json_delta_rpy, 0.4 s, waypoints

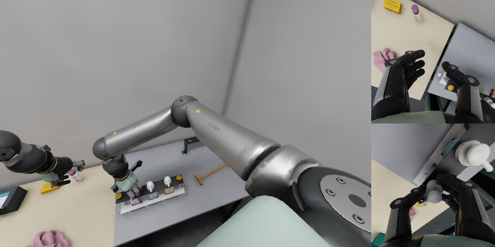R 497 29 993, 0 0 -100, -86 -51 0, 29, tips 0 -22 145, 23 16 145, 0 25 147, -23 16 145. L 628 208 1118, 37 -2 -93, 11 -99 7, 35, tips 0 28 144, 23 -25 147, 0 -25 146, -23 -25 146. Base. Camera 128 -42 1659, 64 -39 -66, -52 -86 0

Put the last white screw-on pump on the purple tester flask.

{"right": {"position": {"x": -1.2, "y": -2.6, "z": -1.3}, "rotation": {"roll": -0.2, "pitch": 0.1, "yaw": -49.8}, "grip": 0.11, "thumb": {"thumb_x": 0.0, "thumb_y": 9.0, "thumb_z": -2.0}, "index": {"index_x": 0.0, "index_y": -0.7, "index_z": 0.3}, "middle": {"middle_x": 0.0, "middle_y": -10.8, "middle_z": -2.4}, "ring": {"ring_x": 0.0, "ring_y": -0.4, "ring_z": 0.2}}, "left": {"position": {"x": 0.2, "y": -0.1, "z": -0.2}, "rotation": {"roll": 0.0, "pitch": 0.1, "yaw": 0.0}, "thumb": {"thumb_x": 0.0, "thumb_y": -0.2, "thumb_z": -0.1}, "index": {"index_x": 0.0, "index_y": -0.1, "index_z": -0.1}, "middle": {"middle_x": 0.0, "middle_y": 0.1, "middle_z": 0.1}, "ring": {"ring_x": 0.0, "ring_y": -0.1, "ring_z": -0.1}}, "base": {"forward": 0.1, "left": 0.1, "turn_left": 0.0}}
